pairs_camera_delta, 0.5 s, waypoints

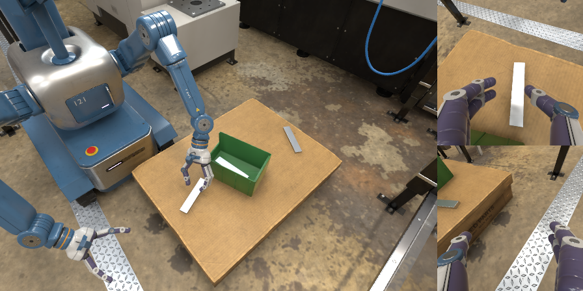R -326 346 795, 74 47 47, -21 83 -51, 126, tips 0 -75 146, 12 74 147, -12 74 147. L -85 144 926, -12 95 28, -90 -22 38, 47, tips 0 32 146, 12 -31 147, -12 -31 146. Camera 1047, 0 -63 -77

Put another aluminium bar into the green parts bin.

R: position x=+0 y=+0 z=+0 rotation rx=+0.1 ry=+0.0 rz=-0.1 | L: position x=-12 y=+48 z=+49 rotation rx=+4.9 ry=+6.0 rz=+4.8 thumb thumb_x=+0 thumb_y=+0 thumb_z=+0 index index_x=+0 index_y=+0 index_z=+0 middle middle_x=+0 middle_y=+0 middle_z=+0
